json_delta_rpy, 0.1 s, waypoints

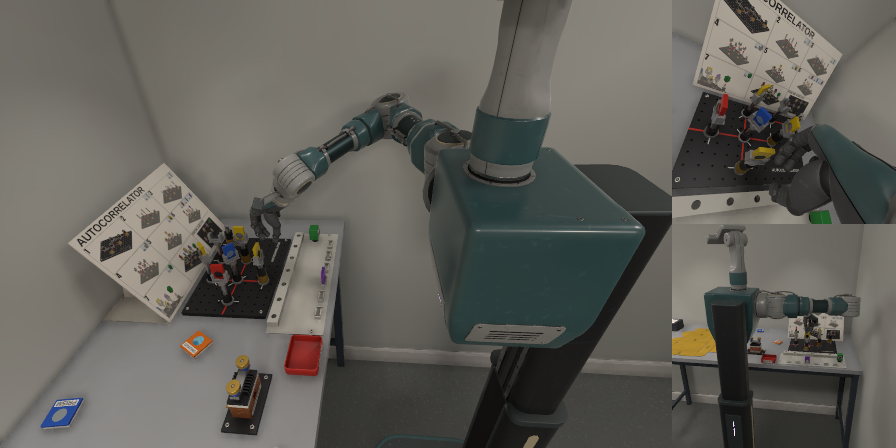R 470 -310 169, -1 -1 -100, 88 -47 -1, 22, tips 15 28 124, 24 65 125, 6 65 125, -10 40 65, -21 38 58. Base. Camera 206 386 698, 10 -81 -57, -99 -9 -5

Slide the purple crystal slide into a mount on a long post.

{"arm": {"position": {"x": -68.1, "y": -2.1, "z": -27.6}, "rotation": {"roll": 0.2, "pitch": -0.1, "yaw": 11.3}, "thumb": {"thumb_x": 0.0, "thumb_y": -1.0, "thumb_z": -0.1}, "index": {"index_x": 0.0, "index_y": 0.7, "index_z": -0.2}, "middle": {"middle_x": 0.0, "middle_y": 1.0, "middle_z": 0.0}, "ring": {"ring_x": 0.0, "ring_y": 0.1, "ring_z": 0.5}, "little": {"little_x": 0.4, "little_y": 0.1, "little_z": 0.2}}, "base": {"forward": 0.5, "left": 0.2, "turn_left": 0.0}}
